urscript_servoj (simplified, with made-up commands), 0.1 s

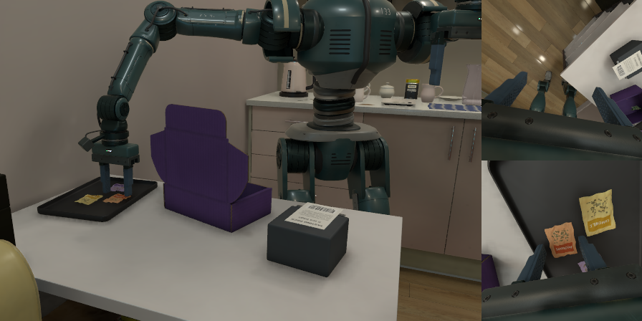R joints 54 101 -104 81 109 -41 0, 191 -658 31, 2 -2 -100, -48 -88 1, 55. L joints 101 17 -87 79 99 -98 63, 498 45 331, 0 0 -100, 0 -100 0, 110. Torso joints 461. Base. Camera 1220 -486 377, -96 14 -26, 14 99 1
right: servoj([0.9403, 1.7606, -1.8219, 1.4221, 1.8948, -0.7203, 0.0041])
right: rq_move(127)
left: servoj([1.7653, 0.2999, -1.5255, 1.3869, 1.7358, -1.7044, 1.1024])
left: rq_move(0)
set_torso([0.461])
set_base([0.000, 0.000, 0.0000])

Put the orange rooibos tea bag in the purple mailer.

right: servoj([0.9305, 1.7295, -1.8480, 1.3945, 1.9183, -0.6859, -0.0078])
